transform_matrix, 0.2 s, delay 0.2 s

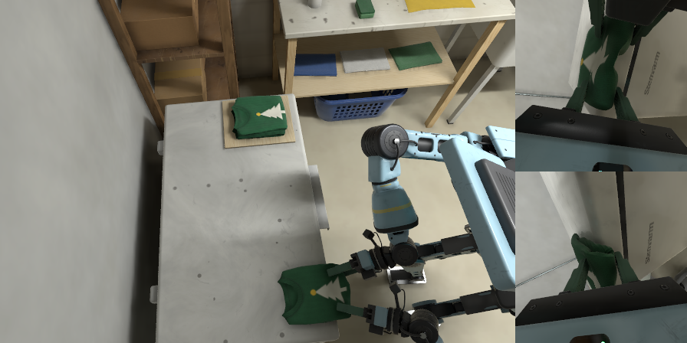R 549 16 859, 88 13 -46, -46 -1 -89, 48. L 544 115 865, 87 -34 -35, -38 -1 -92, 46. Base. Camera 772 231 1940, -2 -48 -88, -100 8 -3
right matrix: 0.118 -0.461 0.880 0.549 -0.992 -0.008 0.129 0.016 -0.052 -0.888 -0.458 0.859; gripper: 0.048
left matrix: -0.314 -0.381 0.870 0.544 -0.939 -0.012 -0.345 0.115 0.142 -0.925 -0.353 0.865; gripper: 0.046
base: 0.000 0.000 0.000

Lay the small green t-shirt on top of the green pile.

right matrix: 0.117 -0.489 0.865 0.549 -0.992 -0.009 0.129 0.016 -0.056 -0.872 -0.486 0.862; gripper: 0.028
left matrix: -0.301 -0.454 0.838 0.545 -0.939 -0.012 -0.344 0.116 0.167 -0.891 -0.423 0.868; gripper: 0.025
